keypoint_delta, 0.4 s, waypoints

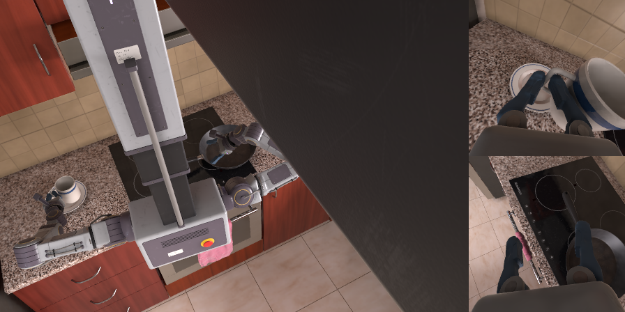R -172 1283 1089, -76 65 8, -17 -31 93, 72. L -846 1390 978, -45 29 84, 86 -10 50, 6. Base. Camera 1536, -5 77 64, 100 6 0

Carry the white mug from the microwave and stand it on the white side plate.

R500500500 L417569570497508496507508501 B500500500
